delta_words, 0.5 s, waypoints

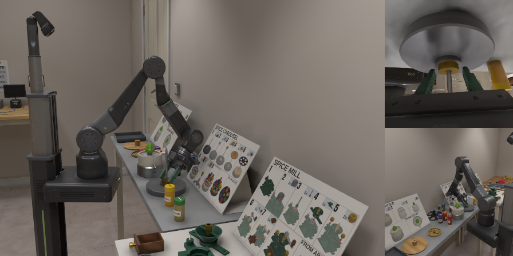R -105 587 1542, -53 74 -42, 63 0 -78, 56. Camera 641, 0 22 97, 100 -2 0

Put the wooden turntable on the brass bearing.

R right 7 up 84 away 32 cw 2
